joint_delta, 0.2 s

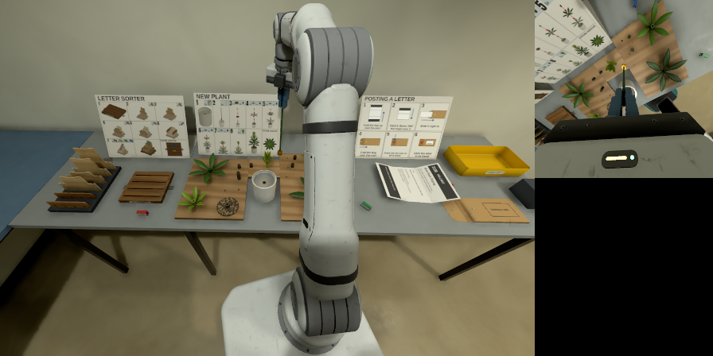R joints 10 29 73 0 78 -146, 648 -104 351, 1 0 -100, -69 -72 -1, 5. Torso joints 485. Base. Camera -1 129 739, 63 -17 -75, -26 -97 0

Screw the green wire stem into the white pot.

R474441574501490446495 B500500500
